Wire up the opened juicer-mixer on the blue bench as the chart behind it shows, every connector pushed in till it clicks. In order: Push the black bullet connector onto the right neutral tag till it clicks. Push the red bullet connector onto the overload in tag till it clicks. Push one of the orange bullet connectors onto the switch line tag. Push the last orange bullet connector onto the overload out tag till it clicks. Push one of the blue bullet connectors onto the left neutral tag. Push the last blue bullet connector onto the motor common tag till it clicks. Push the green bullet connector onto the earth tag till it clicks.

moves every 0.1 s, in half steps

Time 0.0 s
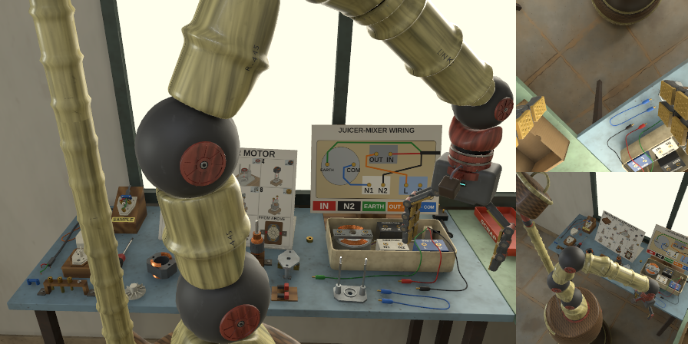C526 R584618411499600500422499562132e504494373

R499498498
B499503500
B497510500
R496496500 B494520500
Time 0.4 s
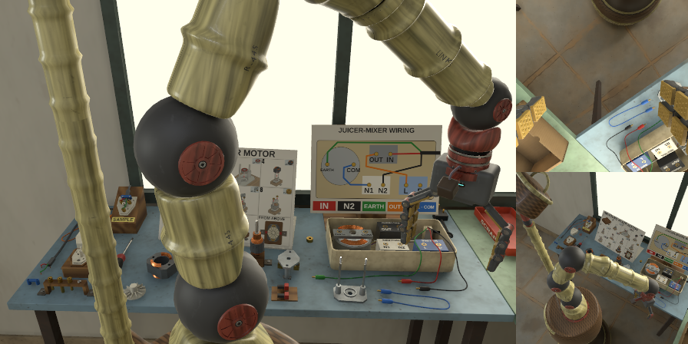C526 R582618412499600500422499562132e502494374

B491530500
B488538500
B486545500
B485550500
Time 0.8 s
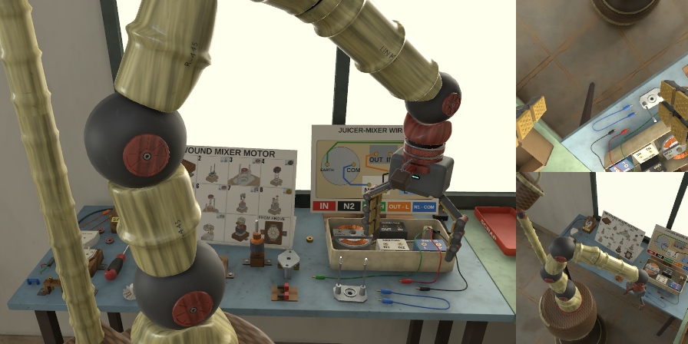C526 R565618419499600500422499562132e487494379

B484553500
B484554500
B485552501
B486548501
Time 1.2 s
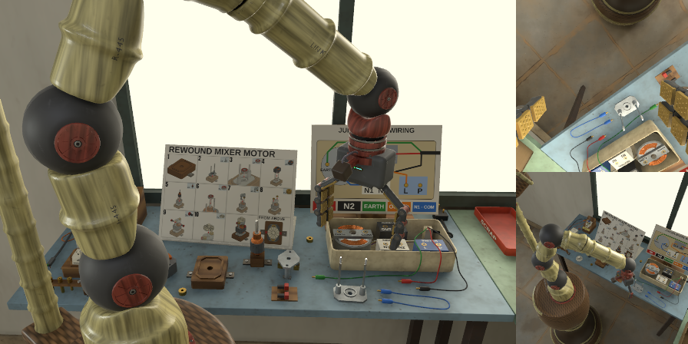C526 R543618427499600500422499562132e466494388

B487543500
B489536500
B492527500
B495517500
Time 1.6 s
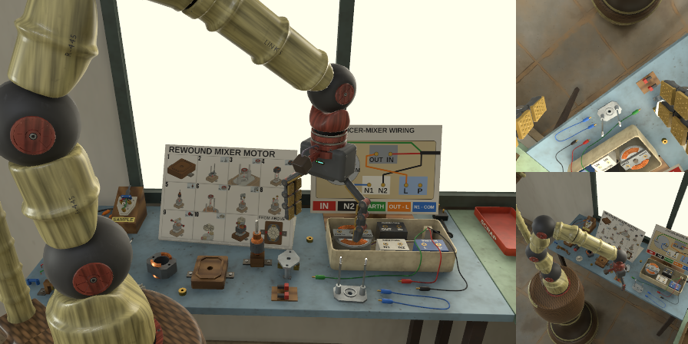C526 R530618433500600500422500562132e452494394

hold
hold
hold
hold
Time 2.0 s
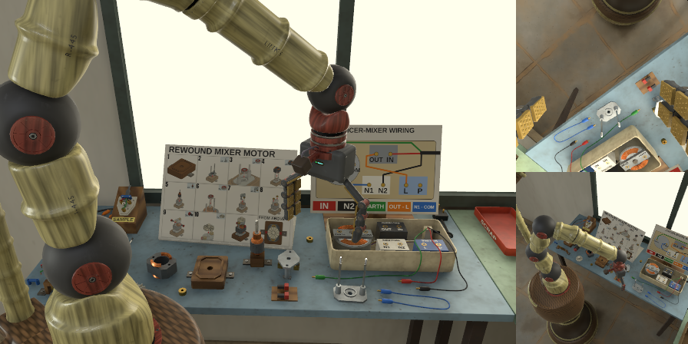C526 R530618433499600500422499562132e450494395

hold
R505504502500490500460
R519514507500478500460
R536526514500468500460
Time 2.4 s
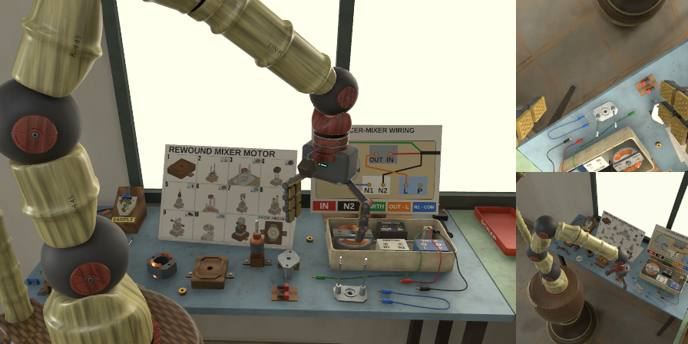C526 R532620434499600500416499554132e452495396

R545532520500462500500
R552538524500460500500
R554540525501460497460
R554540525501460497460
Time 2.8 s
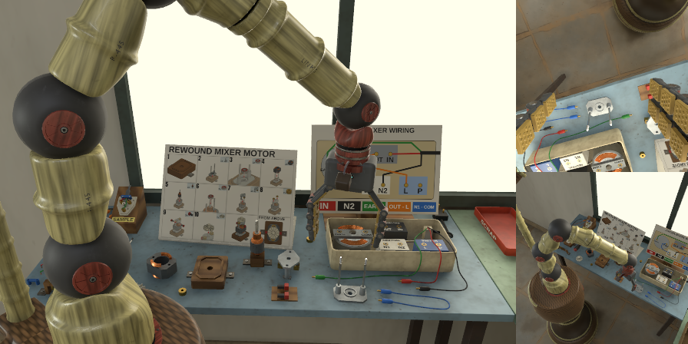C526 R544629439499600500404499527109e465499402

R552538526501460497460
R552538526501460497460
R553538528501460497460
R553538528501460497460
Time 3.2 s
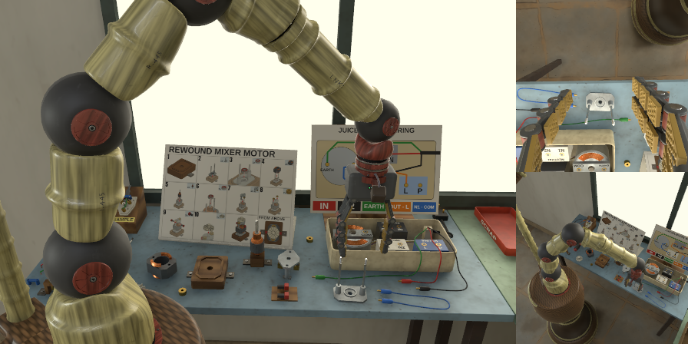C526 R556638445499600499400499498072e478505408

R553540528499460498460
R553540528499460498460
R554538529502460499462
R553538528502460499500
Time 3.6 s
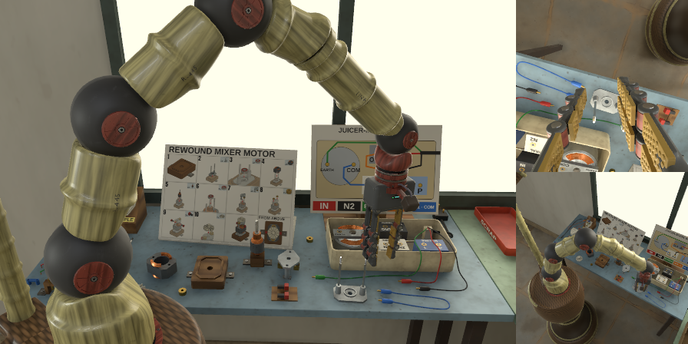C526 R567647451499600499405499469035e491513414

R553538528501460497500
R551538528501460497500
R552538530501460497500
R552540530501460497500
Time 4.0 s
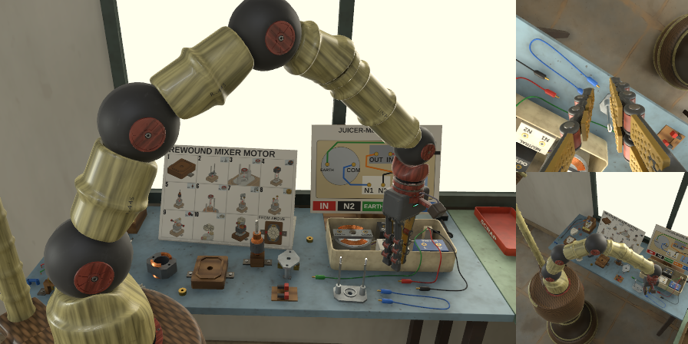C526 R579656457499600499418499443020e502523420

R552540530501460497500
R551538531502460499500
R551538531502458499500
R551538531501458497500
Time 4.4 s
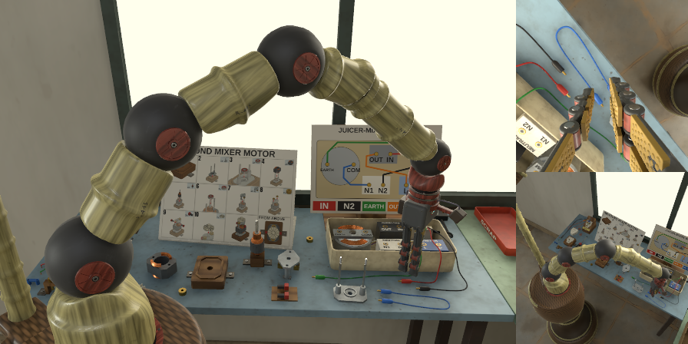C526 R591665464499600500439499421020e511535425

R551538531501460497500
R551538533501460497500
R551540531501460497500
R549540532501460497500
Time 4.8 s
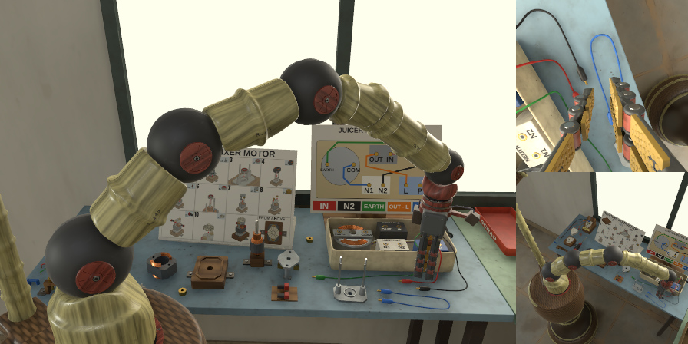C526 R602674471500600500464500407020e520549430

R545542529499460498500
R534542524500462500500
R522540518502466499500
R511530508501474497500
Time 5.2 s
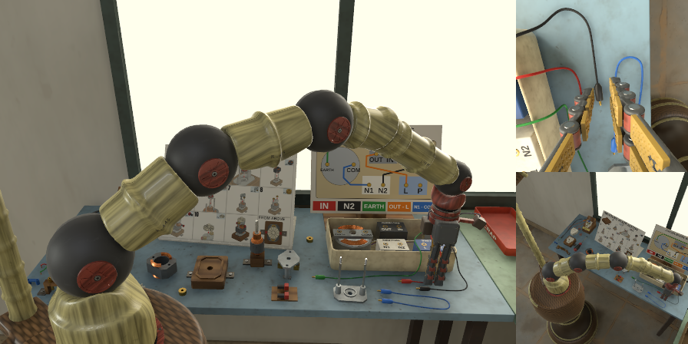C526 R609683476499600500490500400020e526563433

R501522502501484497500
R496508500501492497500
R496502500
hold
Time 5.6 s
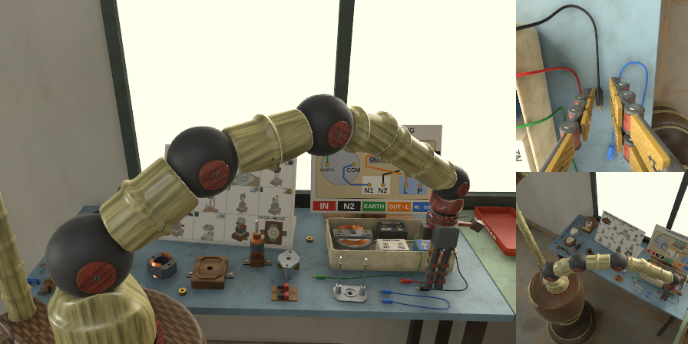C526 R609686476500600500496500400020e527565434

hold
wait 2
R496494497
R495490498
hold
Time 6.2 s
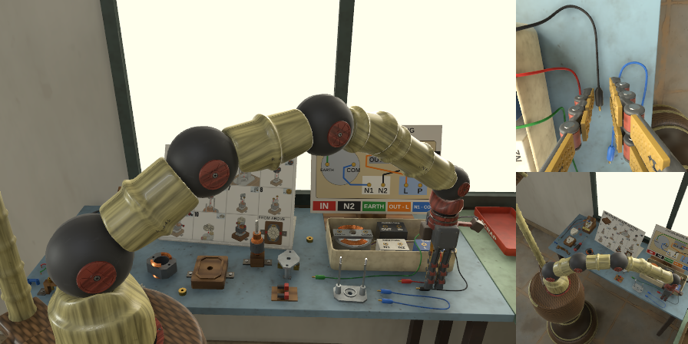C526 R609685476500600500495500400020e526564434

hold
hold
R497498499
R497510504
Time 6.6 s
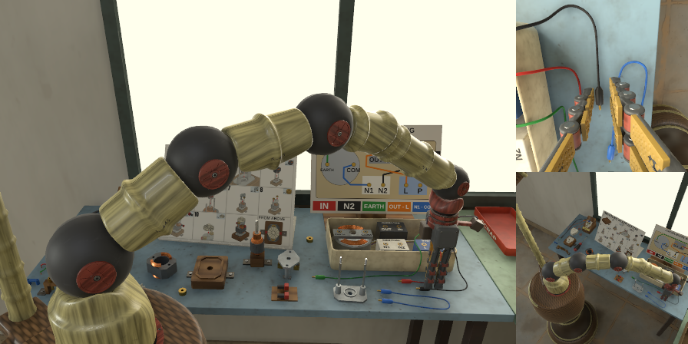C526 R609685476500600500495500400020e526564434

R496522506
R495528504
R496526502500500500480
R497518499
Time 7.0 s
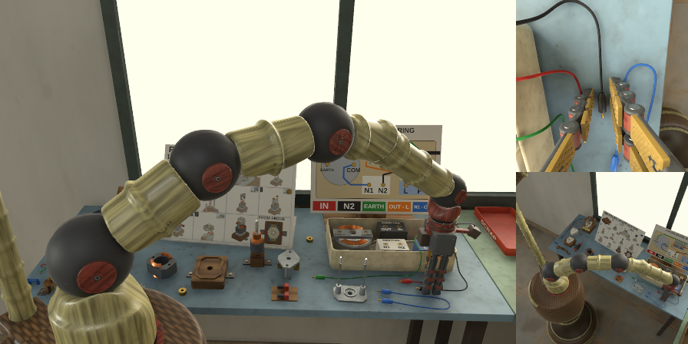C526 R609692477500600500495500400020e527569435

R497510499
R496506497
R496506497500500500500
hold
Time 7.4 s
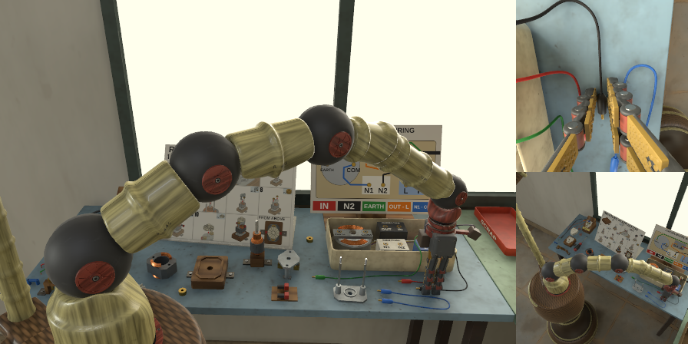C526 R609692477500600500496500400012e528570435

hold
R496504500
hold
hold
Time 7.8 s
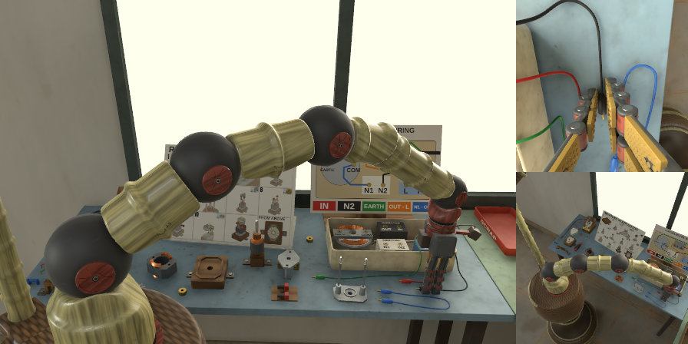C526 R609692477500600500496500400010e528570435

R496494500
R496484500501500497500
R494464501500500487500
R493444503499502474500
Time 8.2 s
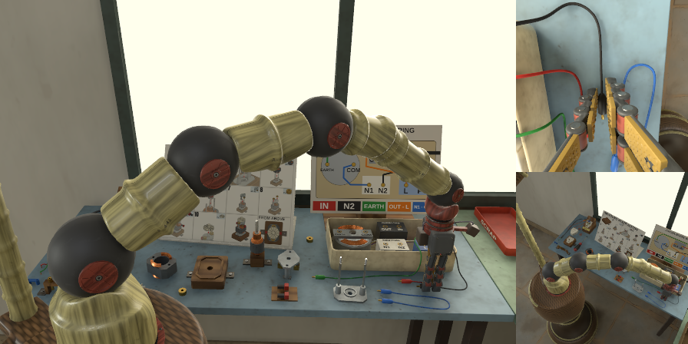C526 R609689477506600500495500400010e526566435

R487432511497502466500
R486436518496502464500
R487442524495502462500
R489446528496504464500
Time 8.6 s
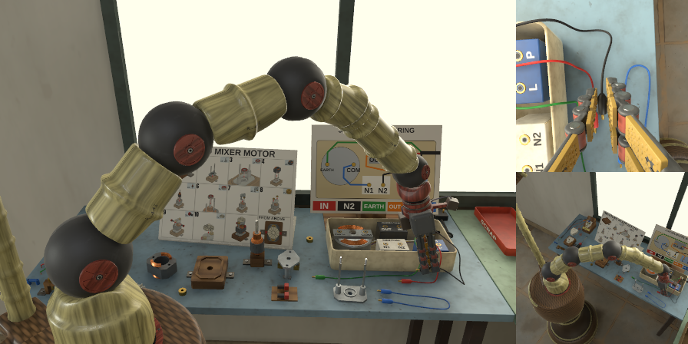C526 R607676481532595497494499400012e515549437

R487448533496504464500
R484452536496502464500
R480464545495502462500
R480476552495504462500
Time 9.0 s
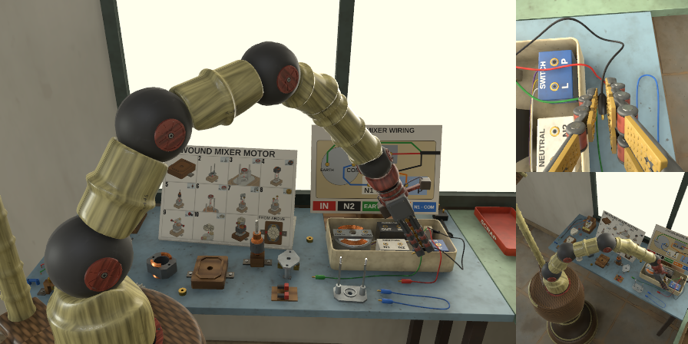C526 R604668489555583494491498400010e503543441

R480484556495504462500
R482486555497502461500
R481484553497502461500
R482482551495502462500
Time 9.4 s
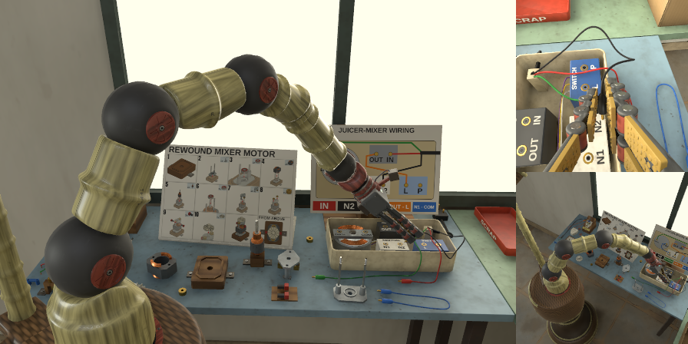C526 R600666501575566490489498401010e494550448

R486492540496502464500
R489510528497502466500
R493518512497502475500
R496516502498502483500
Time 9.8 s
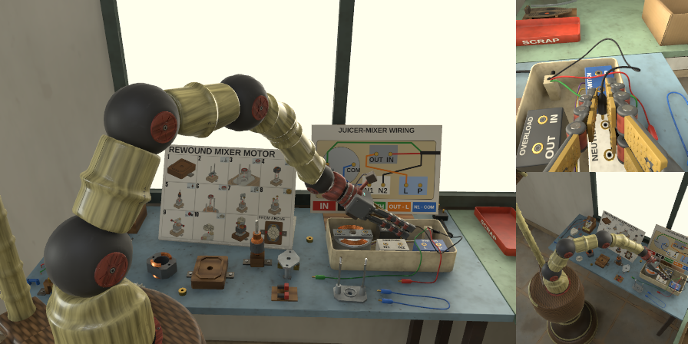C526 R598668506586549487487497401010e490561455

R499508498
R499502494
R500496496
hold
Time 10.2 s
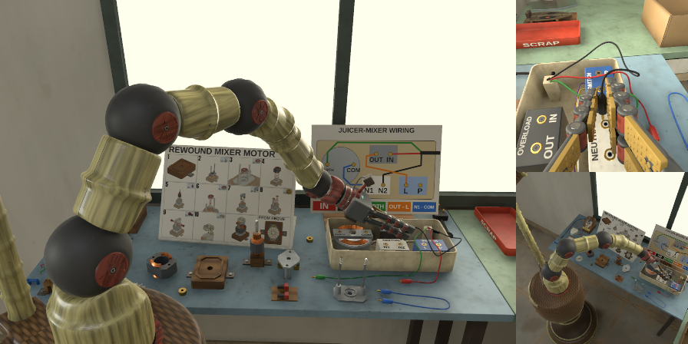C526 R598669506587547487487498401010e490563456

hold
hold
R503498496
R502498495
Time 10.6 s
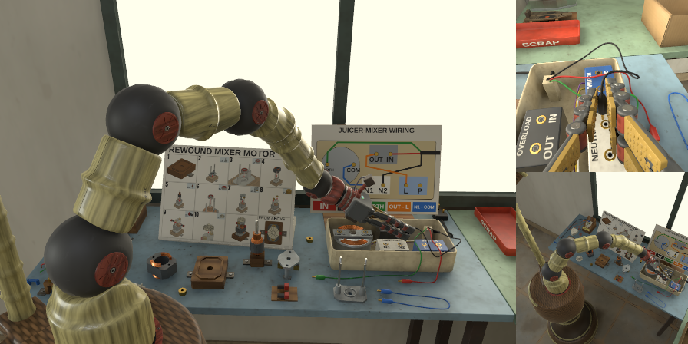C526 R599669506587547487486498401010e490563456

R502498495
hold
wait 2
R498498496
R499500494
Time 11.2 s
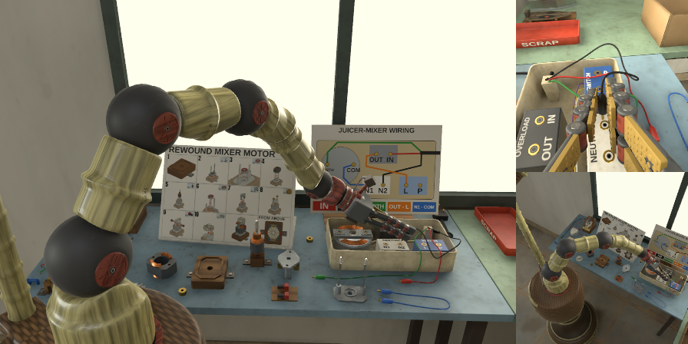C526 R599669506587547487486498401010e490563456

R501502493
R500504496
R496506497
R493506499
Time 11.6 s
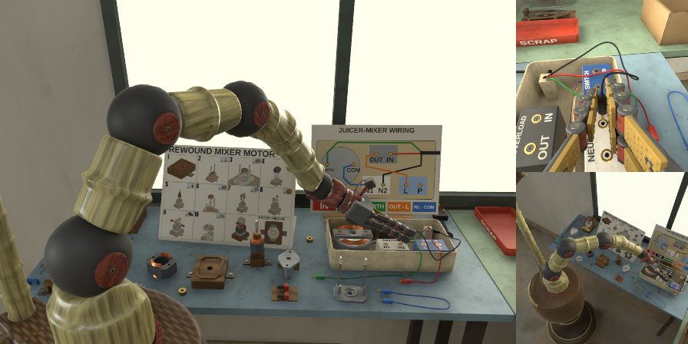C526 R599671505587547487486498401010e490564456

R493504499
R495504498
R494504496
R489502496
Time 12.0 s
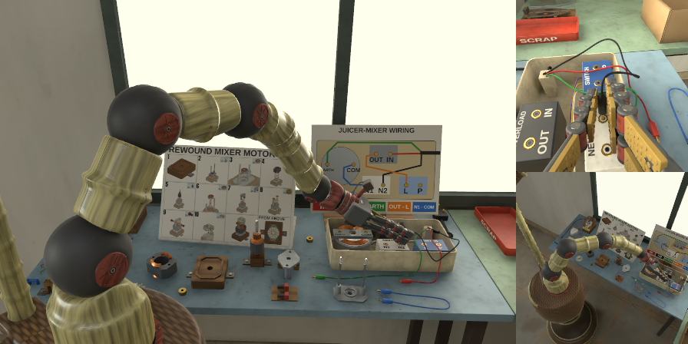C526 R598672505588547487486498401010e490565456

R486500498
R482500500499500503500
R479500499
R479502499
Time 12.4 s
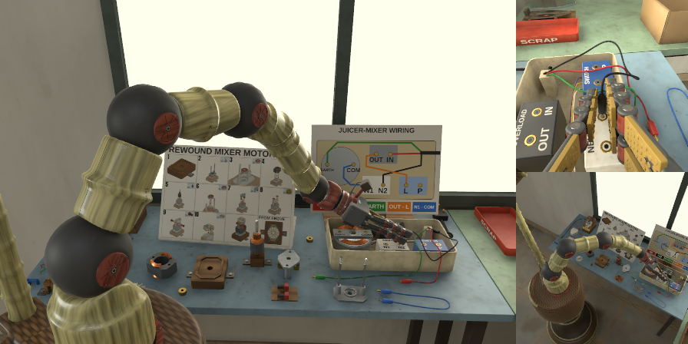C526 R596671505588546487486498401010e489565456

R481504498
R486506498
R490508498
hold
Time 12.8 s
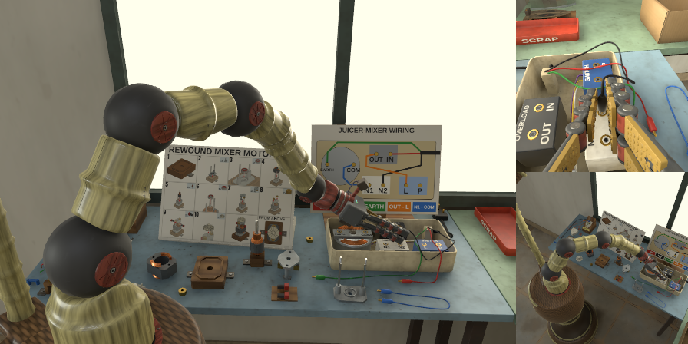C526 R595671505588546487486498401010e488564456

hold
R492506497
R492504497
R492506497
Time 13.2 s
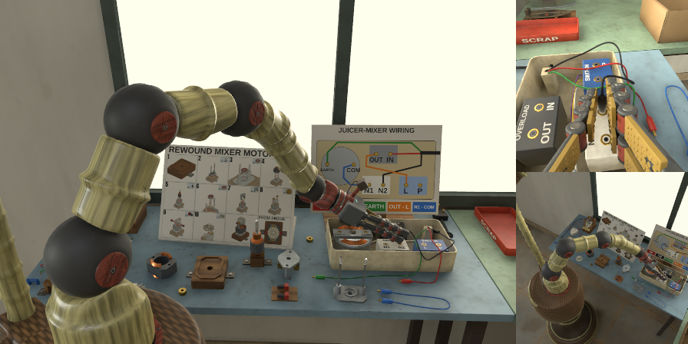C526 R594671506588546487486498401010e488564456

R492508497
R494514496
R496520495
R497526495
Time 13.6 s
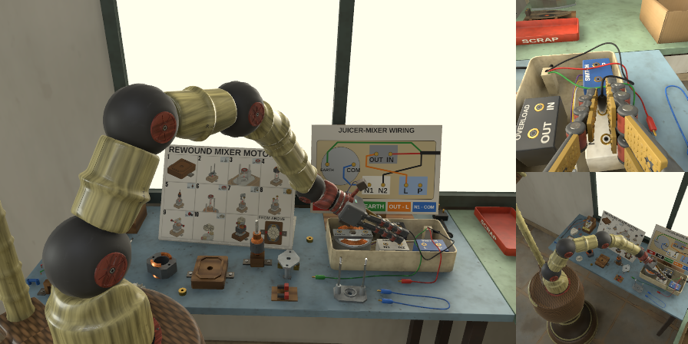C526 R594671505588545487486498401011e488565457

R499530494
R499522494
R498520492
hold
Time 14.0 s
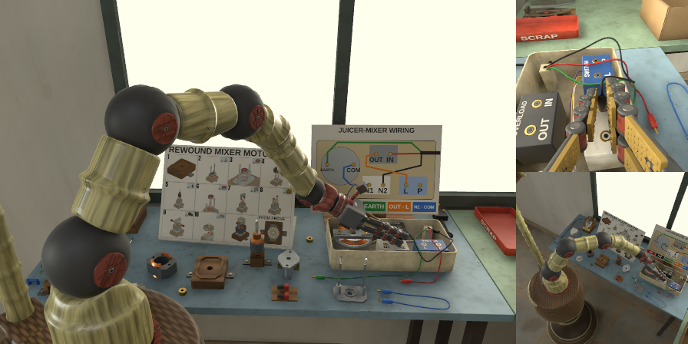C526 R594673505588545487486498401010e489566457

hold
R498510496500500504510
R499502498
R499500498
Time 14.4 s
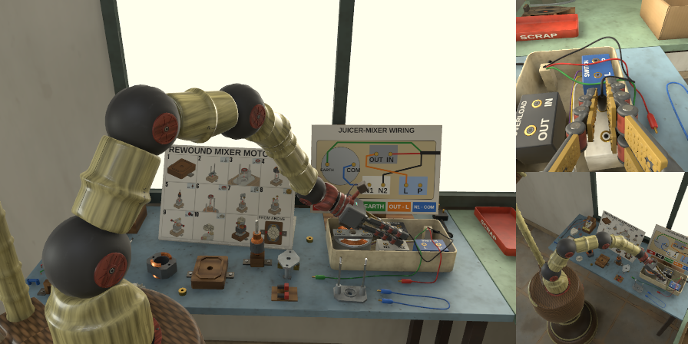C526 R595673505587547487486497401010e489566457

hold
hold
hold
hold
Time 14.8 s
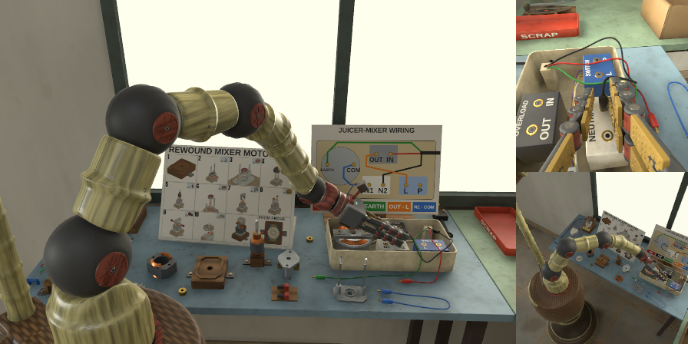C526 R594673506587547487487498401020e489565457

R499498494
R496490495500500500500
R494476496501500502500
R493456499501500511500
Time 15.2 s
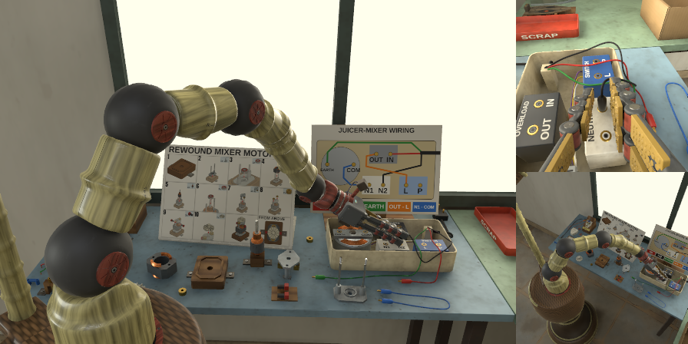C526 R594671506587548487487497401021e488564456

R493440499504498522500
R495432498504498531500
R495434494504498536500
R500458478506498539500
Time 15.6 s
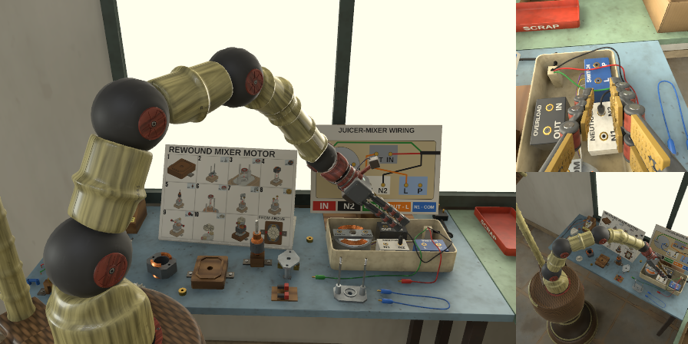C526 R592658505575566490489498401021e488548451

R506488462506498539500
R513508445506498539500
R517516439505498538500
R518524440505498538500
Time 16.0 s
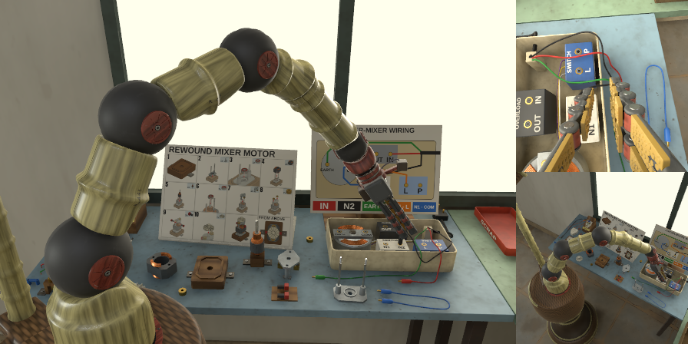C526 R595661495554584494491499400021e494538444

R516536446503498539500
R513548458503498539500
R511558468503498539500
R508562474505498538500
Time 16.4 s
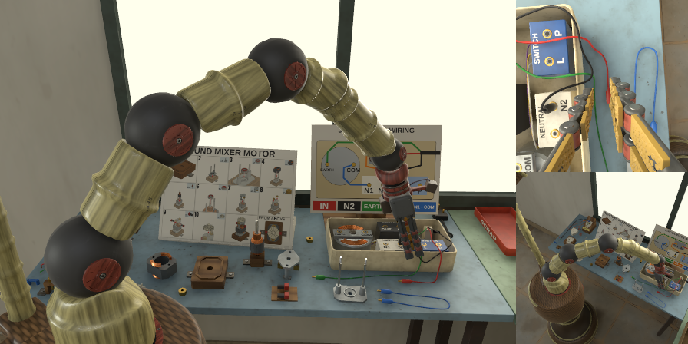C526 R598672487529596496492499400021e507542440

R507562477504496536500
R506554484504496536500
R502548490502498532500
R500536496502498523500
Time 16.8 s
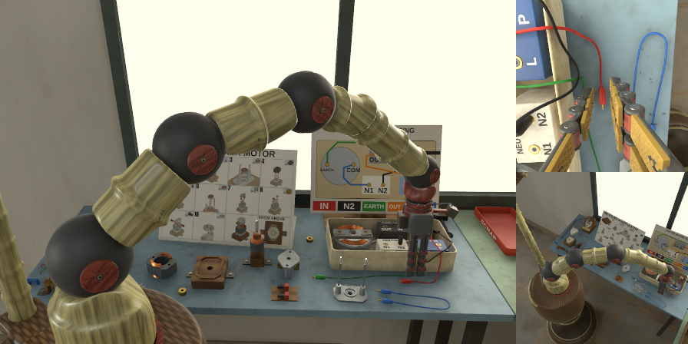C526 R600684484504600499495499400021e519556439

R497524499502498514500
R497506499
R496498497501500502500
hold
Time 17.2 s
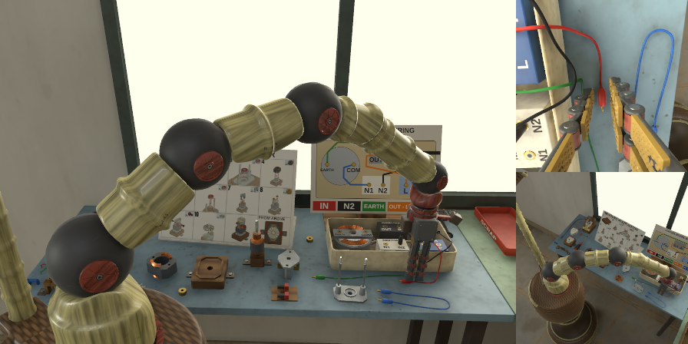C526 R599686484500600500495500400021e522561438

hold
hold
hold
R496494502
R495494503
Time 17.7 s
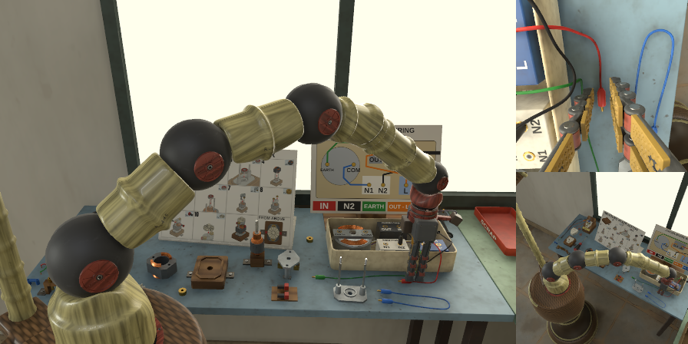C526 R600686484500600500495500400021e522561438

hold
hold
hold
R497506499
R498516496
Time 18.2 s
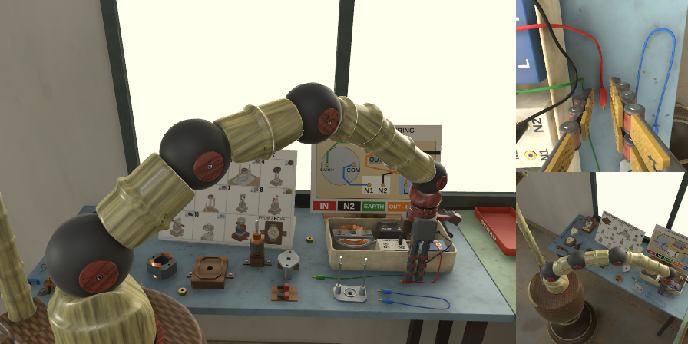C526 R599686484500600500495500400021e522561439

R498524496
R499522498499500498479
R496516500
R496510500
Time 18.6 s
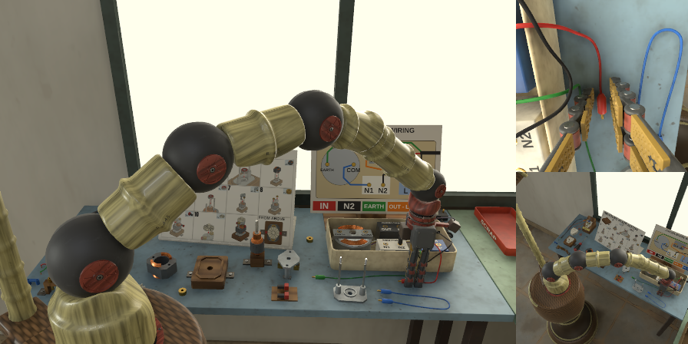C526 R599692484500600500495500400021e523564439

R497502499
hold
R497502499
hold
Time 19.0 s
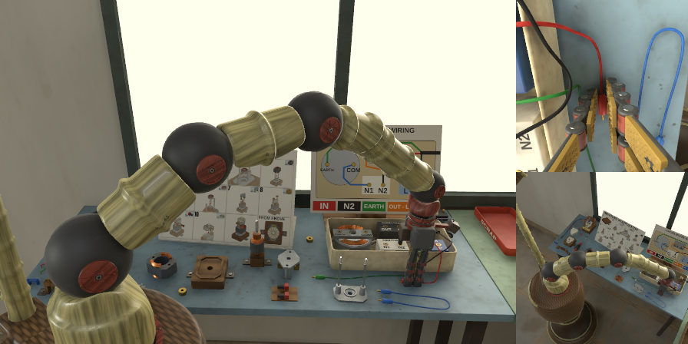C526 R599692484500600500495500400011e523565439

hold
hold
R496482500500500496500
R496462500500500491500
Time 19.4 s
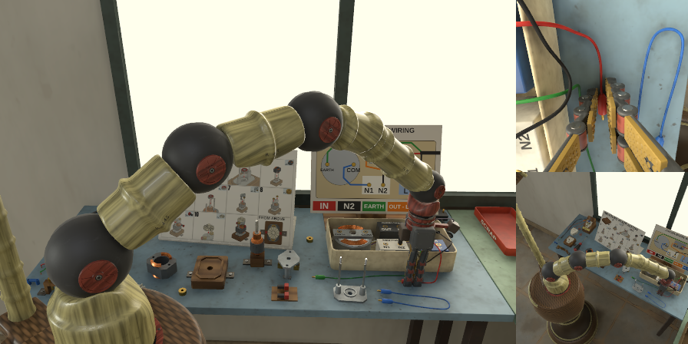C526 R599692484501600500495500400010e523564439

R495426504499498479500
R493402508498496468500
R493386512499496461500
R493388519498496459500
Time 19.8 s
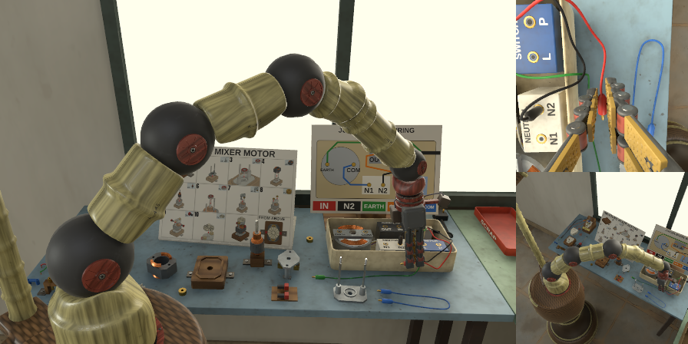C526 R599674486522598500497500400010e512545438

R500398538496496460500
R504412560497496461500
R510438582497498461500
R513460596498496459500
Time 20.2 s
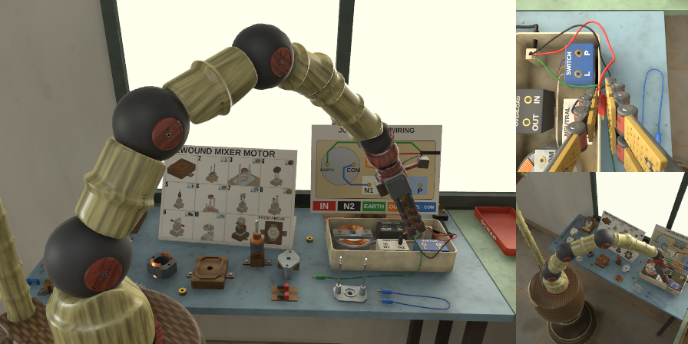C526 R600656497548588499500499400010e500536442

R512482603500496458500
R514494607502496457500
R514508602502496459500
R514522593501496460500
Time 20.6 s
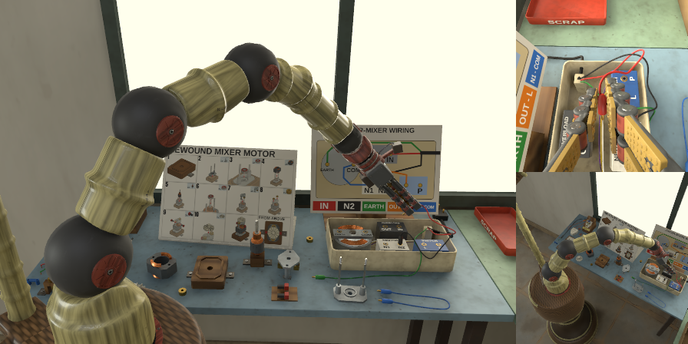C526 R603655518571570500502498400010e495548454

R509544565501496460500
R500562533501496462500
R495560509501496471500
R496540497502496481500
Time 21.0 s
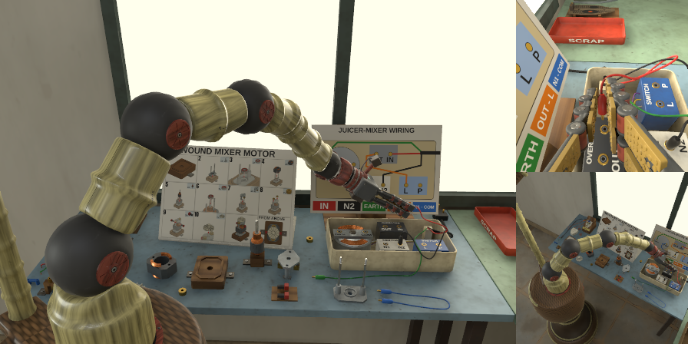C526 R604666528586550501503497400010e493566461

R499518494500498491500
R499506494
hold
hold
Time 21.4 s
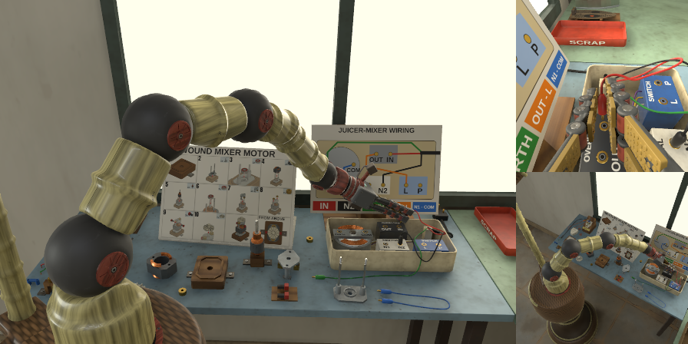C526 R604669528588547502504497400010e492570462

hold
hold
R501498493
R503498492
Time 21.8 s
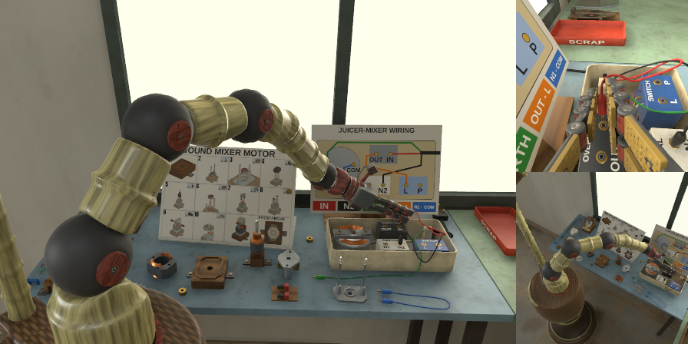C526 R604669528588547502504497400010e492570462

hold
hold
hold
R496498497
R496502497
